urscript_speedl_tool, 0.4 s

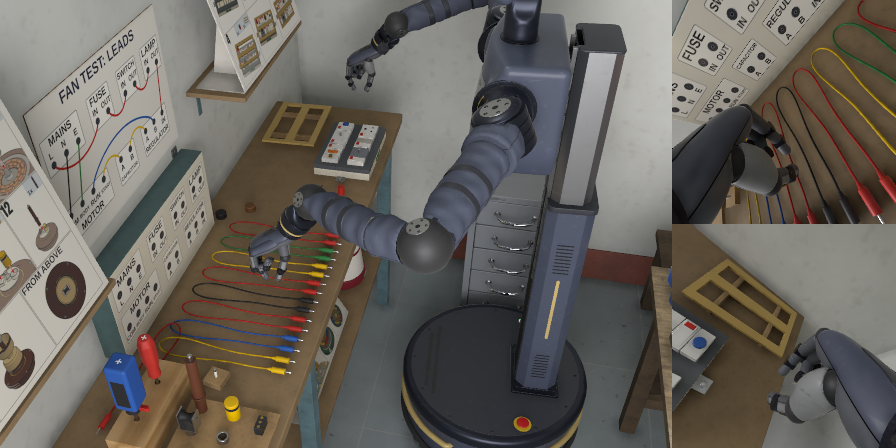R 36 1035 1938, -1 100 0, -97 -1 25, 12, tips 15 28 125, 15 66 125, 6 44 74, -10 40 66, -21 39 60. L -176 1068 1161, 0 98 -18, 97 -4 -25, 5, tips 15 -33 124, 16 -61 125, 6 -44 75, -10 -40 66, -21 -39 60. Base. Camera 1947, -2 63 78, 100 3 0

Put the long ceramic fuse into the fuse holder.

speedl(in_tool([0.000, 0.000, 0.000, 0.00, 0.00, 0.00]), a=5) # right
rq_move(223) # right
set_thumb([0.000, 0.000, 0.000]) # right
set_index([0.000, 0.000, 0.000]) # right
set_middle([0.000, 0.000, 0.000]) # right
set_ring([0.000, 0.000, 0.000]) # right
set_little([0.000, 0.000, 0.000]) # right
speedl(in_tool([-0.232, -0.044, 0.041, 0.03, -0.08, 0.00]), a=5) # left
rq_move(241) # left
set_thumb([0.000, 0.000, 0.000]) # left
set_index([0.000, 0.000, 0.000]) # left
set_middle([0.000, 0.000, 0.000]) # left
set_ring([0.000, 0.000, 0.000]) # left
set_little([0.000, 0.000, 0.000]) # left
set_base([0.000, 0.000, 0.000])
